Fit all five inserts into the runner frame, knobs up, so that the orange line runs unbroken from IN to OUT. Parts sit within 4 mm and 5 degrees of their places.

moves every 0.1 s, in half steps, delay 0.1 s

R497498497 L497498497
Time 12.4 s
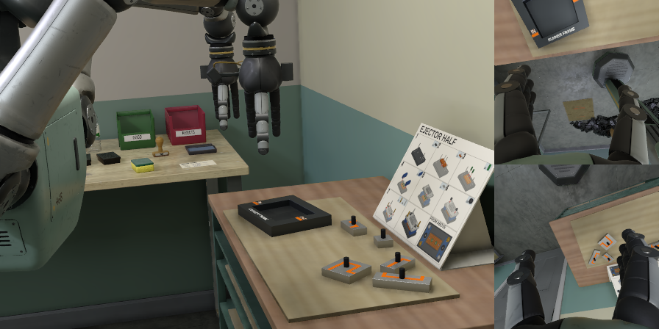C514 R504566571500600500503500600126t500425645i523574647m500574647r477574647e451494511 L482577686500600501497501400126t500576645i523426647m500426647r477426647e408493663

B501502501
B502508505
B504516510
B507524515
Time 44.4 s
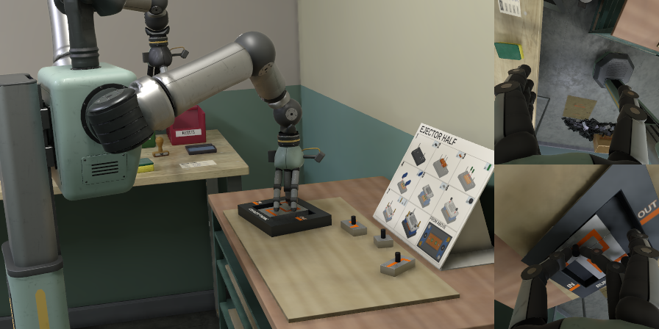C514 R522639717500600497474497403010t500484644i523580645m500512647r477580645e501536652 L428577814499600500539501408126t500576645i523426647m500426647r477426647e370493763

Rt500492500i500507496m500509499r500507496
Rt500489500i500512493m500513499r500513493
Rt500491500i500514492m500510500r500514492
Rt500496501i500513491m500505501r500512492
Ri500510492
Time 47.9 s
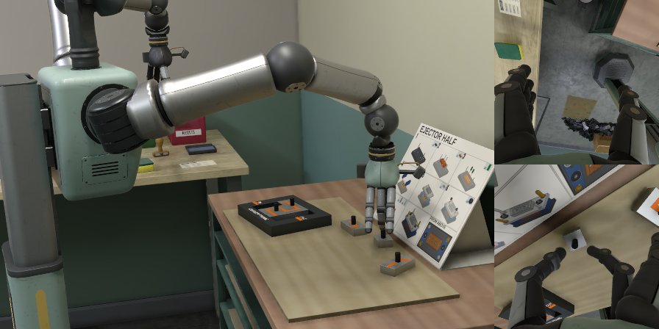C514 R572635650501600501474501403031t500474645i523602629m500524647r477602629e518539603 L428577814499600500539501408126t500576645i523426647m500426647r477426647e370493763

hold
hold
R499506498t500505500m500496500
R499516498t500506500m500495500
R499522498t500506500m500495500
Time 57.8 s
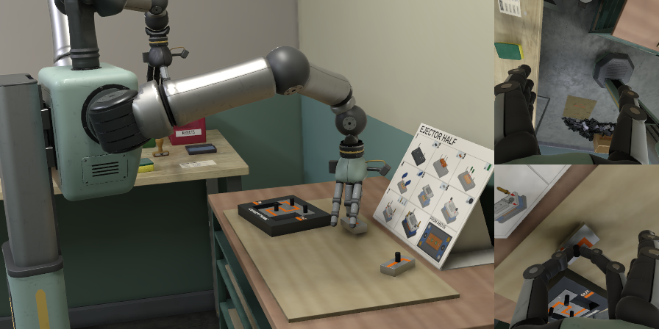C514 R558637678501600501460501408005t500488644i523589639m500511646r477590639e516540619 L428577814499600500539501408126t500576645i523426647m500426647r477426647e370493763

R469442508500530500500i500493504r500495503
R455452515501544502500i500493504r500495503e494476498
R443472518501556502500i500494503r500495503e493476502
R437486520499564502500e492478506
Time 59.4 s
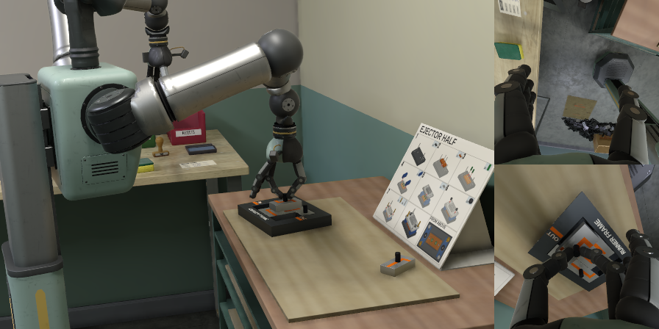C514 R517631694497600501405496531005t500487644i523579645m500511646r477583643e514536623 L428577814499600500539501408126t500576645i523426647m500426647r477426647e370493763

R499510498
hold
hold
R501500496
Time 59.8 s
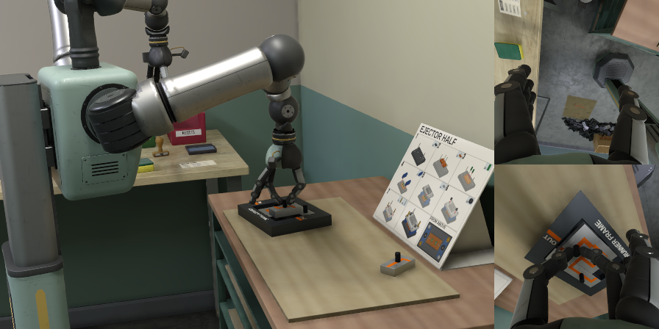C514 R517632694497600501405496531005t500487644i523579645m500511646r477583643e514537623 L428577814499600500539501408126t500576645i523426647m500426647r477426647e370493763

R501502496
R501506498
R501508498
R499510498
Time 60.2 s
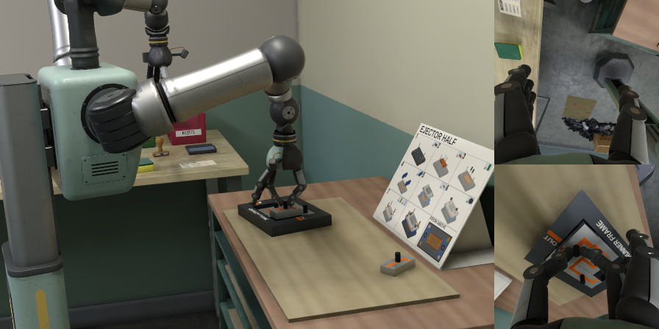C514 R517634694497600501405496531005t500487644i523579645m500511646r477583643e515537623 L428577814499600500539501408126t500576645i523426647m500426647r477426647e370493763

R499510498
R499512496
R499514496
R499514498
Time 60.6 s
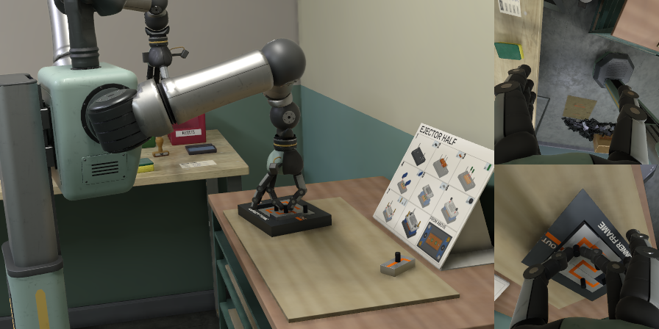C514 R517637694497600501405496531005t500487644i523579645m500511646r477583643e515539623 L428577814499600500539501408126t500576645i523426647m500426647r477426647e370493763

R499512498
R497506497
hold
hold
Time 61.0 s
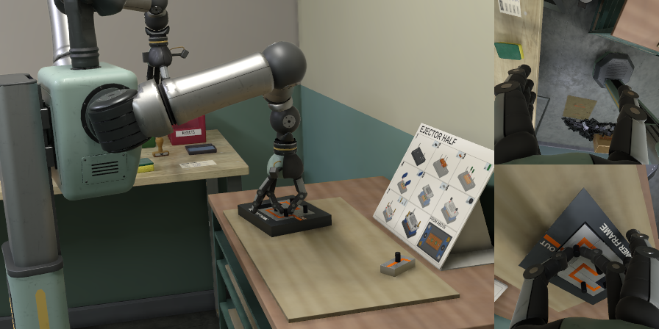C514 R517639694497600501405496531006t500487644i523579645m500511646r477583643e515540624 L428577814499600500539501408126t500576645i523426647m500426647r477426647e370493763

hold
R499502498t500508496m500486494
Rt500499500m500499500
Rm500501500
hold
Rt500499500
Rm500501500
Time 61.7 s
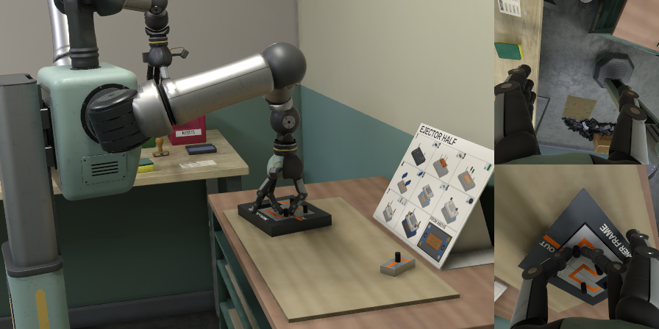C514 R517639694497600501405496531010t500485644i523579645m500513646r477583643e515541624 L428577814499600500539501408126t500576645i523426647m500426647r477426647e370493763

Rt500495500i500502499m500505500r500501499
Rt500490500i500512493m500510500r500510494
Rt500490500i500516491m500510500r500513492
Ri500516490r500512492
Ri500513491r500508494
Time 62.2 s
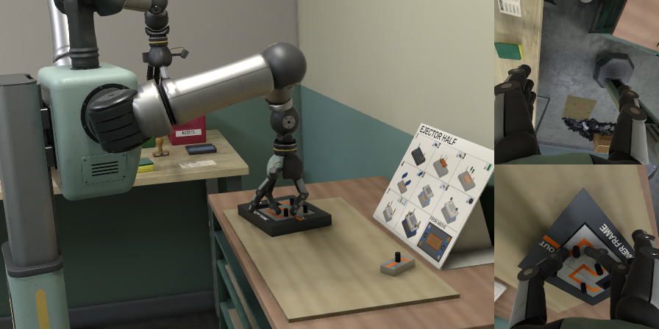C514 R517639694497600501405496531027t500477645i523591638m500522646r477593637e515541624 L428577814499600500539501408126t500576645i523426647m500426647r477426647e370493763

Ri500508493
R499490498i500505496r500504497
R499480498i500502498r500504496
R503472490i500504497r500504496
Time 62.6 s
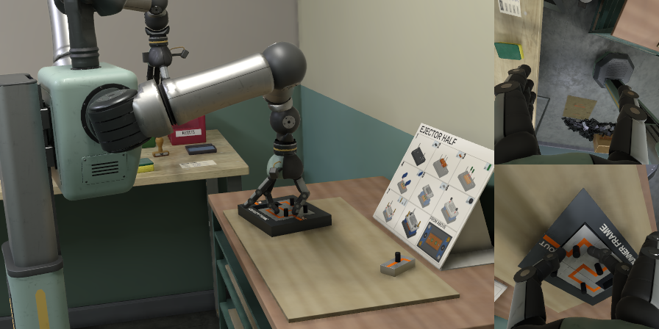C514 R517638694497600501405496531032t500474644i523600632m500524646r477598633e515540623 L428577814499600500539501408126t500576645i523426647m500426647r477426647e370493763

R509470482
R522474464500502500500i500502498
R538482444e504484455
R549492424500504500500
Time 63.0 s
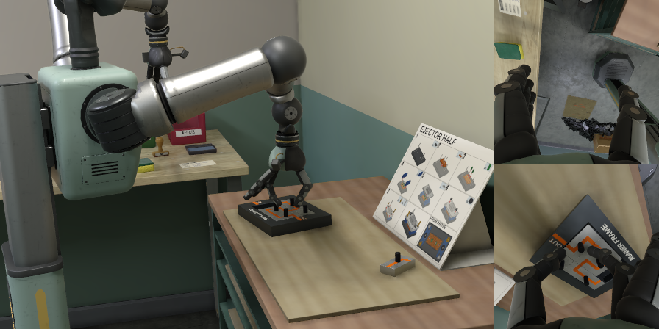C514 R521632689497600501405497531032t500474644i523603629m500524646r477598633e516536616 L428577814499600500539501408126t500576645i523426647m500426647r477426647e370493763

R557496412501504498500
R562498405499504498500
R562498405
R562498405500504500500e497498435
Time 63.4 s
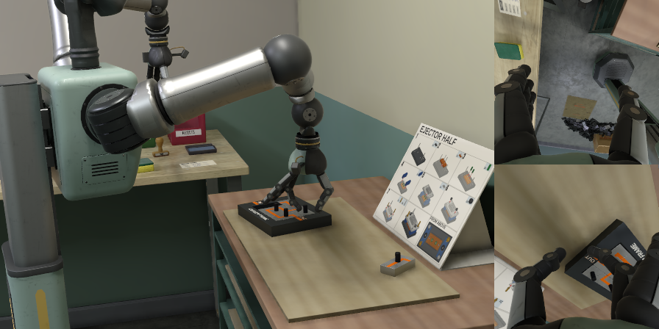C514 R536632667498600501406498534032t500474644i523603629m500524646r477598633e517536599 L428577814499600500539501408126t500576645i523426647m500426647r477426647e370493763

R562498405501504498500e494496438
R562498405499504498500
R562498405
R562500405499504498500
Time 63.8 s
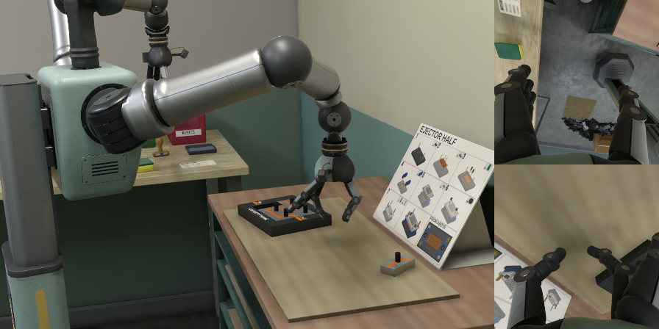C514 R548632649498600501407498536032t500474644i523603629m500524646r477598633e515536585 L428577814499600500539501408126t500576645i523426647m500426647r477426647e370493763

R562500405
R562498405501504498500e492502469
R562498405501504498500
R556500413
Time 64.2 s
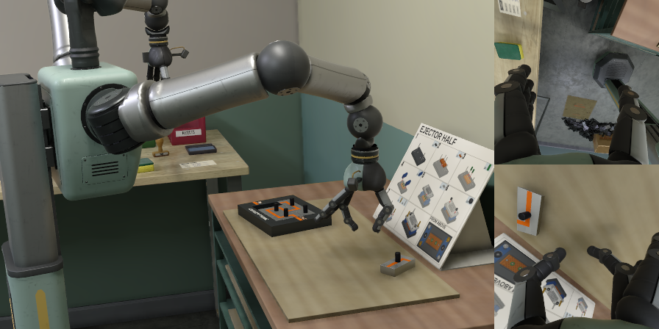C514 R563632628499600501408499539032t500474644i523603629m500524646r477598633e513537576 L428577814499600500539501408126t500576645i523426647m500426647r477426647e370493763

R546508429498502499500
R532512449498504499500
R519512468
R508508484
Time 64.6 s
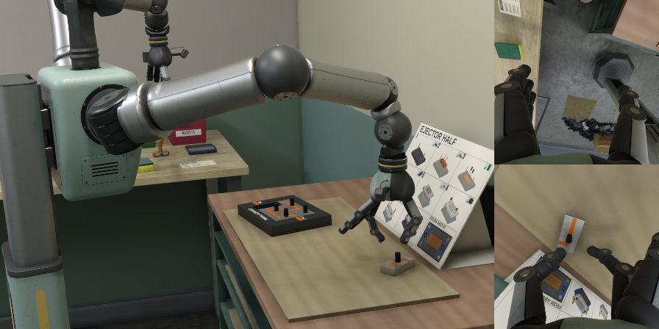C514 R572634614499600501409499541032t500474644i523603629m500524646r477598633e513539575 L428577814499600500539501408126t500576645i523426647m500426647r477426647e370493763

R502504492
hold
hold
hold
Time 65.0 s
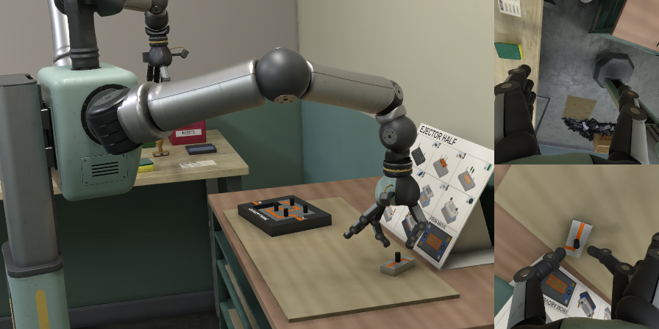C514 R573635613500600500409500541032t500474644i523603629m500524646r477598633e513540575 L428577814499600500539501408126t500576645i523426647m500426647r477426647e370493763

hold
R498508499501500498500t500501500m500499500r500505496
R498518501t500504500m500495500
R496522501
R498520501t500504500m500495500
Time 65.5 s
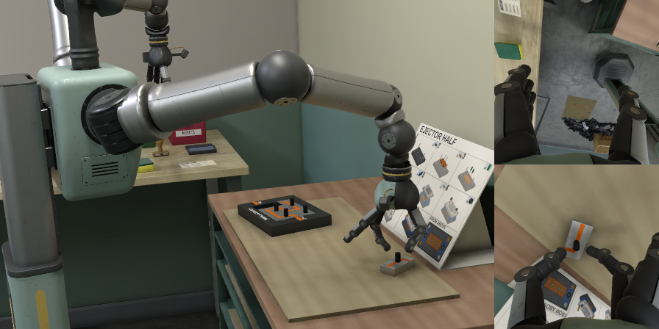C514 R573638613500600500409500541026t500477644i523603629m500521646r477601631e513541575 L428577814499600500539501408126t500576645i523426647m500426647r477426647e370493763

R498516499t500504500m500495500
R498510499t500504500m500495500e504520499
Rt500504500m500495500e502514499
Rt500504500m500495500
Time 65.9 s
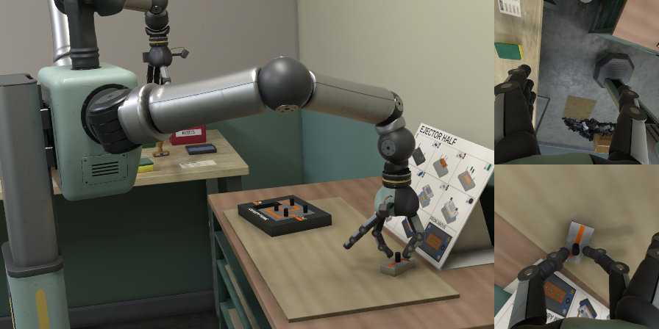C514 R573641613500600501409500541016t500481644i523603629m500515647r477602630e514544574 L428577814499600500539501408126t500576645i523426647m500426647r477426647e370493763

Rt500504500m500495500
Rt500504500m500495500
Rt500504501m500495500
Rt500501499i500499501m500496498
R499500498t500508496i500496504m500486493r500499501
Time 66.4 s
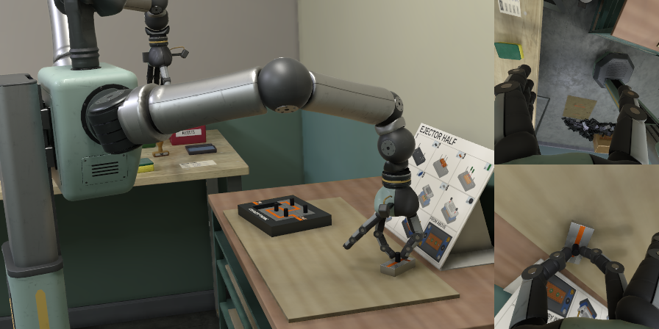C514 R573641613501600501409500541008t500484645i523603629m500511647r477602630e514544574 L428577814499600500539501408126t500576645i523426647m500426647r477426647e370493763

Rt500514493i500494505m500477487r500495504
Rt500517492i500494505m500475486r500492506
Ri500494505r500493505
R498490499i500494505m500476487r500493505
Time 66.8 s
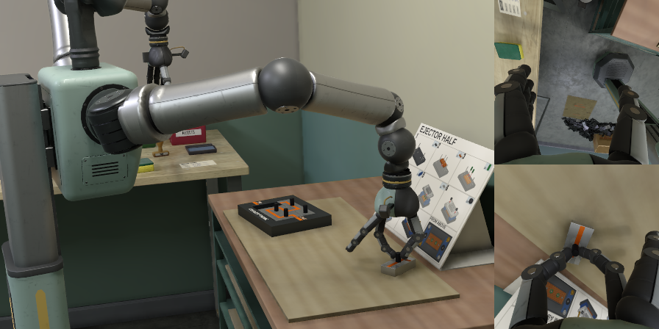C514 R573641613500600501409500541005t500486644i523596635m500509646r477594636e514544574 L428577814499600500539501408126t500576645i523426647m500426647r477426647e370493763

R498480499i500493505r500493504
R495464505500496500500r500493504
R488446513500488500500r500493504
R478438529500476500500i500496502r500493504
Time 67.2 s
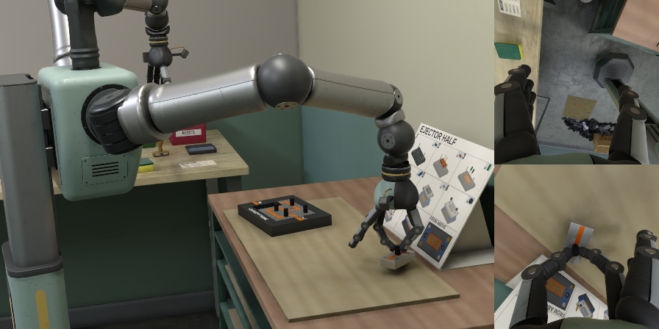C514 R572634614500600501407500537005t500486644i523589639m500509646r477586641e513540574 L428577814499600500539501408126t500576645i523426647m500426647r477426647e370493763

R466446551500462500500i500495503r500493504
R455462569500450500500i500495503r500494503
R447478581498438499500i500495503r500496502
R444492585498434499500e504476540
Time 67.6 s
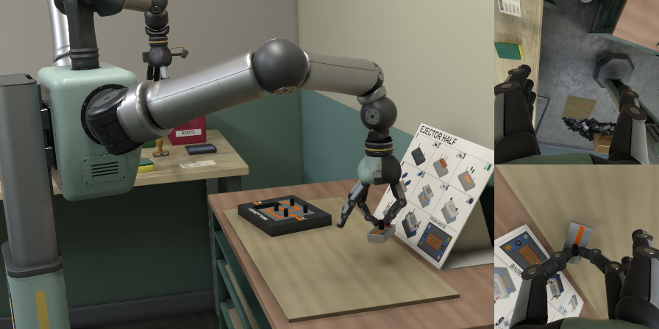C514 R563625629501600500400501501005t500486644i523584643m500509646r477579645e512534578 L428577814499600500539501408126t500576645i523426647m500426647r477426647e370493763

R441496588500434500500e505478545
R441498588500432500500e507482552
R442498586500432500500e506484555
R441498588500434500500
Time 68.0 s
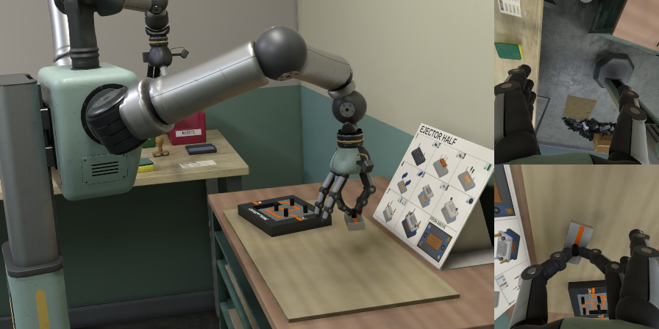C514 R550625649502600500413501451005t500486644i523582644m500509646r477578645e513530588 L428577814499600501539501408126t500576645i523426647m500426647r477426647e370493763

R443498588500434500500
R444500587500432500500
R443500584499434502500
R441498588499432502500
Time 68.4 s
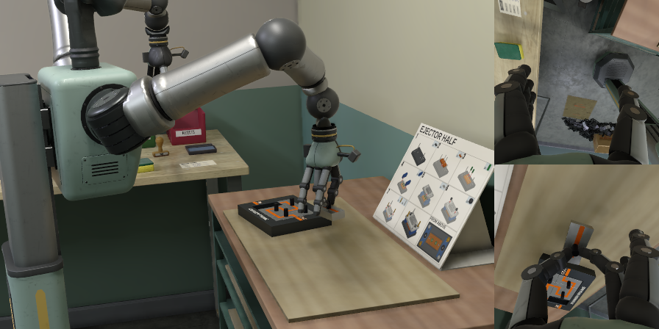C514 R538625668502600499449500414005t500486644i523582644m500509646r477578645e513527603 L428577814499600500539501408126t500576645i523426647m500426647r477426647e370493763

R442498586498434499500e487484588
R444498587498434499500e481482586
R444498587500434500500
R442498586499434502500
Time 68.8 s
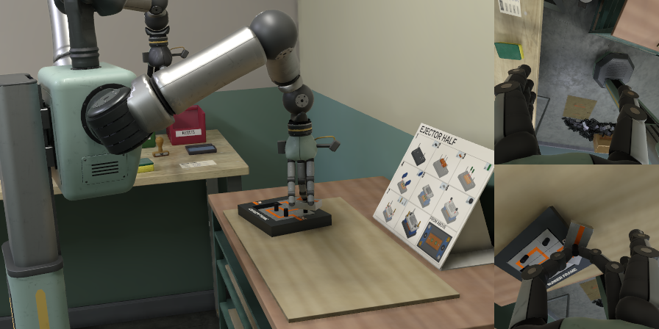C514 R524625691502600499504498400005t500486644i523582644m500509646r477578645e510524621 L428577814499600500539501408126t500576645i523426647m500426647r477426647e370493763

R443498584499432502500
R444498587500432500500
R444498587500432500500
R448500577498440501500
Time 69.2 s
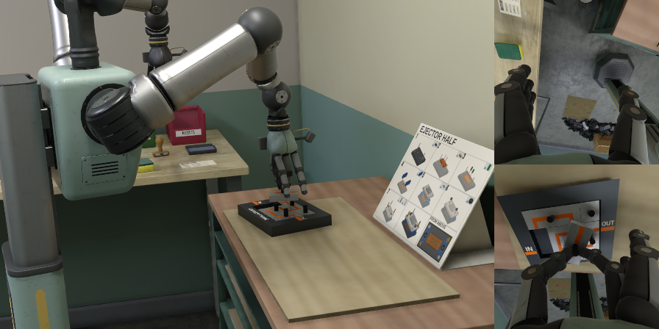C514 R513625708503600499548497412005t500486644i523582644m500509646r477578645e502522640 L428577814499600500539501408126t500576645i523426647m500426647r477426647e370493763

R456504563498452501500
R469512546500464500500
R481522526502476501500
R491526510502488501500
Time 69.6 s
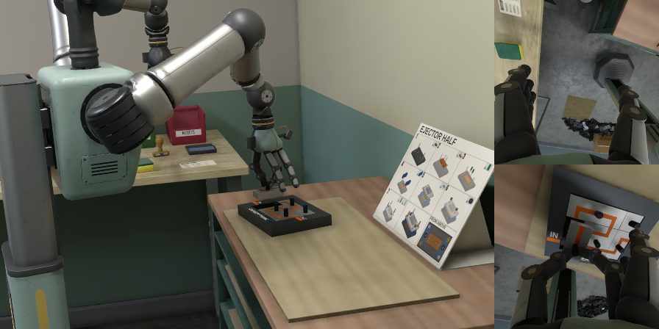C514 R506629719503600498571497430005t500486644i523582644m500509646r477578645e495524651 L428577814499600500539501408126t500576645i523426647m500426647r477426647e370493763

R496524501
R499516498
hold
R499500498
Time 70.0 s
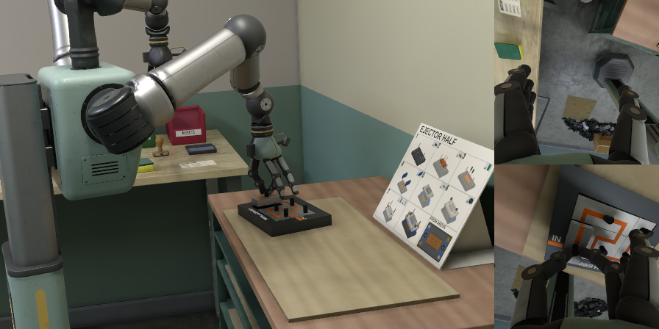C514 R505633720503600498572497431005t500486644i523582644m500509646r477578645e496527653 L428577814499600500539501408126t500576645i523426647m500426647r477426647e370493763

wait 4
R499498496
hold
hold
hold
R499498496500498500500
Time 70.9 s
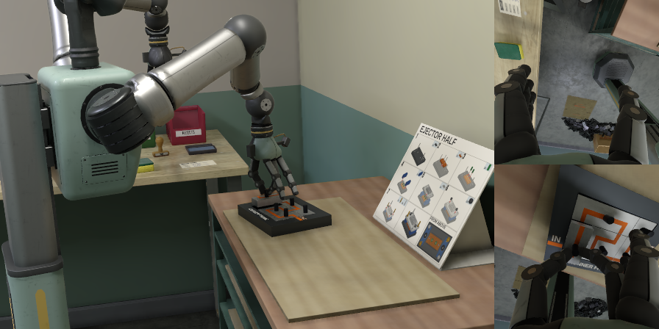C514 R505633720503600498572497431005t500486644i523582644m500509646r477578645e496527652 L428577814499600500539501408126t500576645i523426647m500426647r477426647e370493763

R500500494
R500504494502500501500
R499506496
R499508498
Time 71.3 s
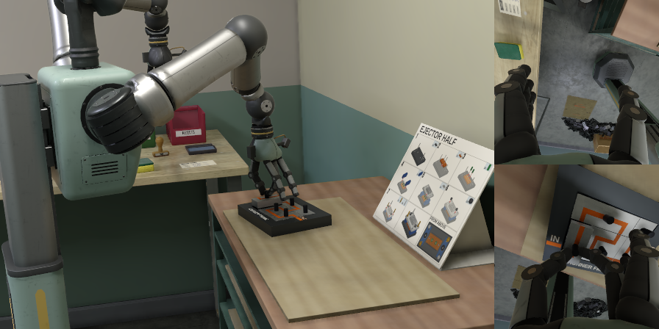C514 R505634719502600499572498431005t500486644i523582644m500509646r477578645e497527652 L428577814499600500539501408126t500576645i523426647m500426647r477426647e370493763

R499512498
R499514498
R499514498
R499514498
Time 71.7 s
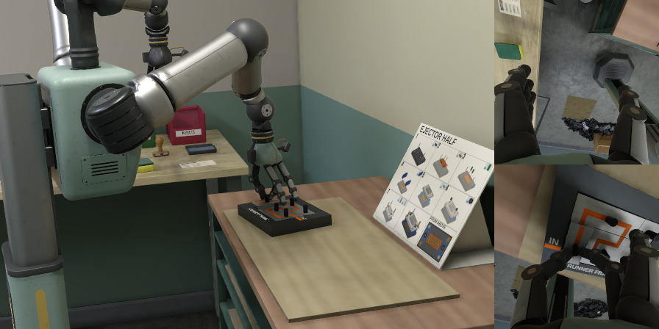C514 R505637719502600499572498431005t500486644i523582644m500509646r477578645e497529652 L428577814499600500539501408126t500576645i523426647m500426647r477426647e370493763

R499512496
R499506496
hold
hold
Rt500508497m500488495
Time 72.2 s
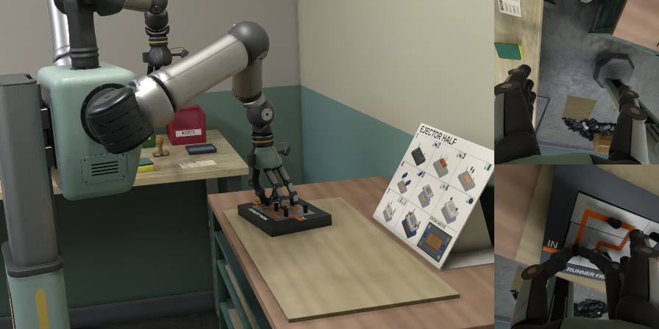C514 R505639719502600499572498431010t500484644i523582644m500511646r477578645e498530653 L428577814499600500539501408126t500576645i523426647m500426647r477426647e370493763

R499498498t500501500m500499500
Rt500499500m500501500
hold
Rt500499499m500500499
Rt500499500
Rt500495500i500501499m500505500r500502499
Rt500489500i500511493m500513500r500513493
Rt500486501i500515490m500515501r500514492
R499494498t500486501i500515489m500514501r500516490
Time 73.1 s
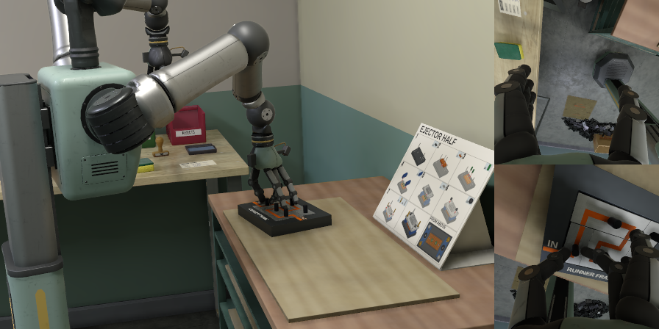C514 R505639719502600499572498431023t500478644i523588640m500519646r477585642e498530653 L428577814499600500539501408126t500576645i523426647m500426647r477426647e370493763

R499482498t500487501i500511492m500512501r500513491
R499466496t500488500m500511500r500510492
R498454493t500488500i500504497m500512500
R495446488t500487500m500512500r500503497
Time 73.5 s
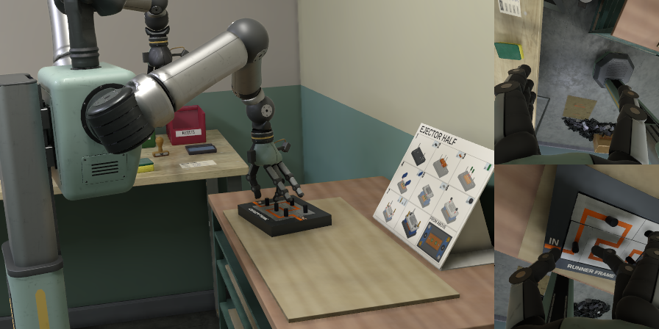C514 R505634719502600499572497431053t500463645i523601630m500534647r477600631e497526651 L428577814499600500539501408126t500576645i523426647m500426647r477426647e370493763

R490444475t500487500i500501499m500512500
R484444459t500487500m500512500e498454462
R479448441t500488500m500511500
R472452424t500492500
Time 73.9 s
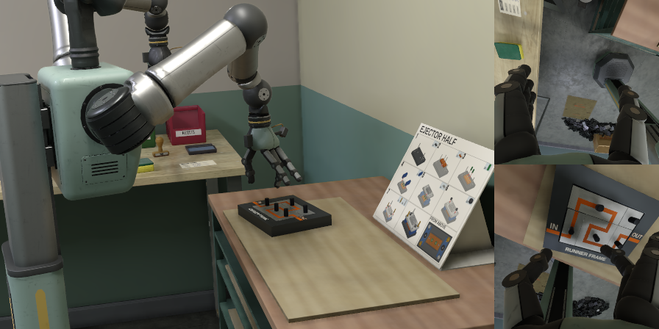C514 R502621711503600499573498431085t500447645i523601630m500550647r477602629e497516642 L428577814499600500539501408126t500576645i523426647m500426647r477426647e370493763

R467458413t500496500i500502498
R466464408t500499500
R467470413
R471474422
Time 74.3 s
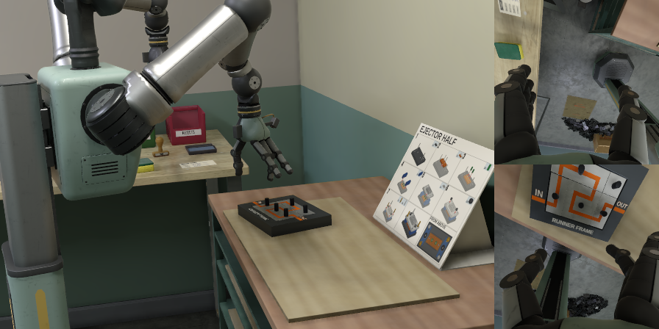C514 R496614694503600500572498431091t500444645i523601631m500553647r477602629e500509624 L428577814499600500539501408126t500576645i523426647m500426647r477426647e370493763

R477482440
R484488459
R491494479
hold
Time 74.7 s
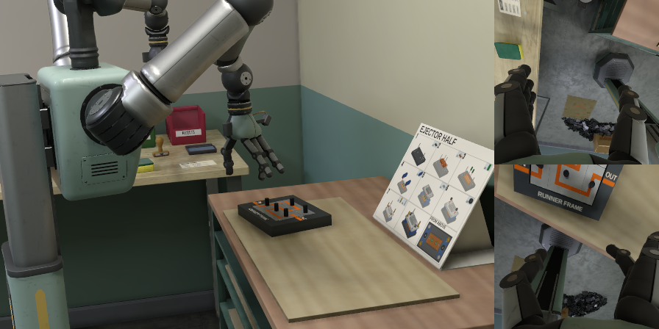C514 R492610683503600499572498431092t500444645i523601631m500553647r477602629e500506615 L428577814499600500539501408126t500576645i523426647m500426647r477426647e370493763

hold
hold
hold
hold
